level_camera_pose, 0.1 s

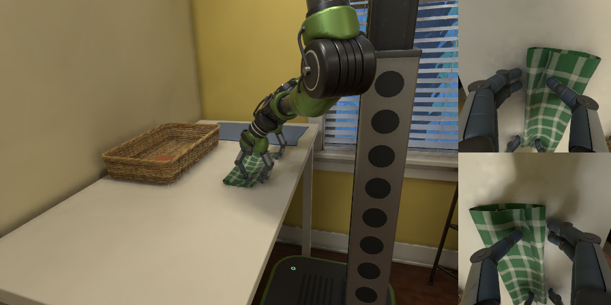R 124 422 1094, -4 100 2, 93 4 -36, 40, tips 0 -28 145, 12 28 146, -12 28 146. L 51 422 906, -4 100 2, -93 -4 35, 39, tips 0 28 145, 12 -29 146, -12 -27 146. Base. Camera 1220, -2 35 94, 100 7 0
R531606523496600502593504464040t500500500i500500500m500500500 L513606476496600502407496535039t500500500i500500500m500500500 B500500500

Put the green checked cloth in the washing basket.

R531606523497600501593504464032t500505500i500496500m500496500 L513606477497600502407496535031t500495500i500503500m500504500
